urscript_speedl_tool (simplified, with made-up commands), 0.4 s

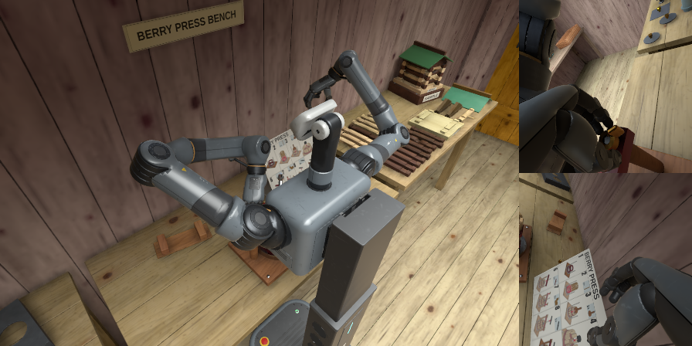R 243 654 1186, 0 100 0, -100 0 -4, 47, tips 17 15 124, 26 79 125, 6 78 124, -13 40 66. L -38 771 689, 1 100 1, 8 -1 100, 33, tips 17 -21 124, 26 -70 125, 6 -70 125, -13 -42 59. Base. Camera 1057, -1 66 75, 100 1 0

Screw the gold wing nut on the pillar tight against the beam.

right: speedl(in_tool([0.000, 0.000, 0.000, 0.00, 0.00, 0.00]), a=5)
right: rq_move(130)
right: set_thumb([0.000, 0.000, 0.000])
right: set_index([0.000, 0.000, 0.000])
right: set_middle([0.000, 0.000, 0.000])
right: set_ring([0.000, 0.000, 0.000])
left: speedl(in_tool([0.000, 0.001, -0.019, 0.00, 0.00, 0.00]), a=5)
left: rq_move(170)
left: set_thumb([0.000, -0.004, 0.000])
left: set_index([-0.001, 0.001, -0.002])
left: set_middle([0.000, 0.000, 0.000])
left: set_ring([0.000, 0.003, 0.010])
set_base([0.000, 0.000, 0.000])
